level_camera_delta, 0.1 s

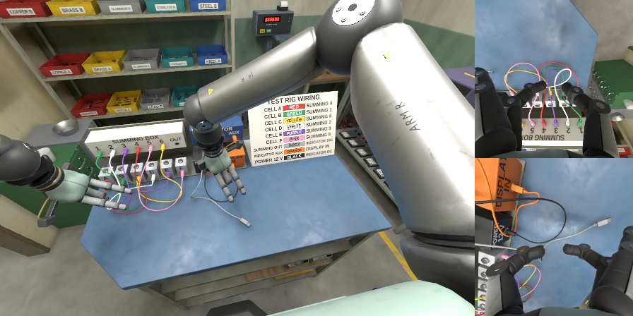R -57 521 408, 8 99 13, 58 7 -81, 26, tips 0 -23 129, 23 103 129, 0 21 130, -23 101 131. L -415 480 284, 0 98 21, -100 1 -1, 24, tips 0 22 144, 23 -101 131, 0 -20 147, -23 -102 129. Base. Camera 1516, 0 72 69, 100 0 0

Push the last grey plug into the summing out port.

R514509480492460492501t500500500i500500500m500500500r500503497 L500500500500500500501t500501500i500498498m500500500r500500501 B500500500
